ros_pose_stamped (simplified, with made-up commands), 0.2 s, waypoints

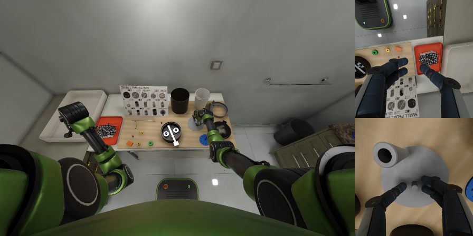R 644 -173 880, 0 0 -100, -86 -52 0, 29, tips 0 -24 145, 12 23 147, -12 23 147. L 400 499 1211, 6 7 -100, 20 98 8, 24, tips 0 21 146, 12 -20 146, -12 -20 146. Base. Head 0 58. Camera 103 1 1822, 53 0 -85, 0 -100 0
right_pose: {position: {x: 0.6441, y: -0.1728, z: 0.8804}, orientation: {x: -0.871, y: 0.492, z: 0.000, w: 0.001}}
right_gripper: {position: 0.0295}
right_thumb: {thumb_x: 0.0000, thumb_y: -0.0237, thumb_z: 0.1453}
right_index: {index_x: 0.0115, index_y: 0.0229, index_z: 0.1466}
right_middle: {middle_x: -0.0115, middle_y: 0.0229, middle_z: 0.1466}
left_pose: {position: {x: 0.4000, y: 0.4988, z: 1.2109}, orientation: {x: 0.103, y: 0.994, z: 0.035, w: 0.025}}
left_gripper: {position: 0.0235}
left_thumb: {thumb_x: 0.0000, thumb_y: 0.0205, thumb_z: 0.1455}
left_index: {index_x: 0.0115, index_y: -0.0202, index_z: 0.1465}
left_middle: {middle_x: -0.0115, middle_y: -0.0199, middle_z: 0.1463}
base: {forward: 0.0000, left: 0.0000, turn_left: 0.000}
head: {pan: 0.000, tilt: 1.012}

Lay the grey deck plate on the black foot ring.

right_pose: {position: {x: 0.6442, y: -0.1727, z: 0.8805}, orientation: {x: -0.871, y: 0.492, z: -0.001, w: 0.000}}
right_gripper: {position: 0.0206}
right_thumb: {thumb_x: 0.0000, thumb_y: -0.0187, thumb_z: 0.1453}
right_index: {index_x: 0.0115, index_y: 0.0179, index_z: 0.1466}
right_middle: {middle_x: -0.0115, middle_y: 0.0179, middle_z: 0.1466}
left_pose: {position: {x: 0.4000, y: 0.4989, z: 1.2108}, orientation: {x: 0.103, y: 0.994, z: 0.035, w: 0.025}}
left_gripper: {position: 0.0231}
left_thumb: {thumb_x: 0.0000, thumb_y: 0.0204, thumb_z: 0.1456}
left_index: {index_x: 0.0115, index_y: -0.0201, index_z: 0.1465}
left_middle: {middle_x: -0.0115, middle_y: -0.0198, middle_z: 0.1464}
